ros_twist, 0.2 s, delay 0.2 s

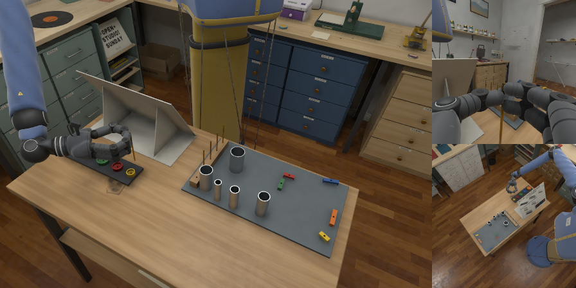R 605 -519 223, 3 100 -4, 100 -2 1, 0, tips 0 -11 159, 15 9 160, -15 8 160. Base. Camera 1317 -474 853, -68 22 -70, 28 96 3

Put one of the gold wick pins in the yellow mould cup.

twist: {linear: {x: -0.035, y: -0.043, z: -0.054}, angular: {x: 0.08, y: -0.01, z: -0.16}}
gripper: {position: 0.000}
thumb: {thumb_x: 0.000, thumb_y: 0.000, thumb_z: 0.000}
index: {index_x: 0.000, index_y: 0.000, index_z: 0.000}
middle: {middle_x: 0.000, middle_y: 0.000, middle_z: 0.000}
cmd_vel: {linear: {x: 0.000, y: 0.000}, angular: {z: 0.00}}
